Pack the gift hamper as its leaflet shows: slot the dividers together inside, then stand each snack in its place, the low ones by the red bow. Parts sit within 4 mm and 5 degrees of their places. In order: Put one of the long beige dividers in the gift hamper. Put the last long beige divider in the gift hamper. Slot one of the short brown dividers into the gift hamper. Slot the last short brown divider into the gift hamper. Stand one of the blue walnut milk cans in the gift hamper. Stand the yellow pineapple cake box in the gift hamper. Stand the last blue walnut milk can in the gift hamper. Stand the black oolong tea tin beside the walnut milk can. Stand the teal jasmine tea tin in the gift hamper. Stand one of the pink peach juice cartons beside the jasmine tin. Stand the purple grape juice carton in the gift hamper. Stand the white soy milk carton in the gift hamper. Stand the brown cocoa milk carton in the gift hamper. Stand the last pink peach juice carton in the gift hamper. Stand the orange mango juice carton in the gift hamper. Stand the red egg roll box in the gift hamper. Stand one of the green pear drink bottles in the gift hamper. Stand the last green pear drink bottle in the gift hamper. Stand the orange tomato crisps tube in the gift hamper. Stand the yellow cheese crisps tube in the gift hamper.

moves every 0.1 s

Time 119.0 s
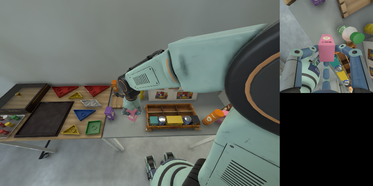C551 R494628318497600500581503559041t500471646i525515646m477514645e542514267

R549479515500481500500i485489493m513493495
R549482514501481499500
R550486514501481499500
R547499514501482500500
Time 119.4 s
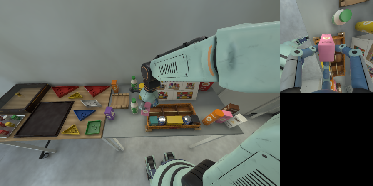C551 R516621325496600499560503580041t500471646i525515646m477514645e550511260

R540513512500485500500
R525520508500491499500
R509520503i485488493
R501513501501499499500
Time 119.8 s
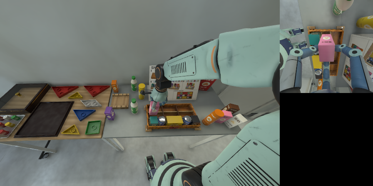C551 R527628328496600499548503588041t500471646i525515646m477514645e550512264

R500505500
hold
hold
hold
R500501499500501499500
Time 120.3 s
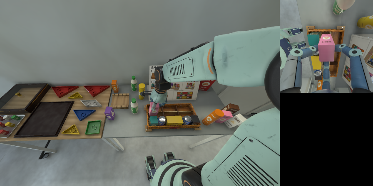C551 R527629328497600500548502588041t500471646i526515646m477513645e550512265

R499503497
R500503497500501499500
R501503499
R501507500i486487493m512493496
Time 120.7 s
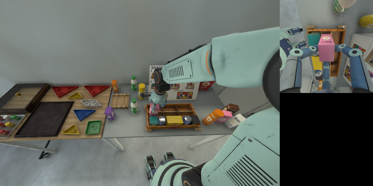C551 R527631327498600500549501587041t500471646i526515646m477513645e549512265

R500510500
R500511500
R500513499
R500516499
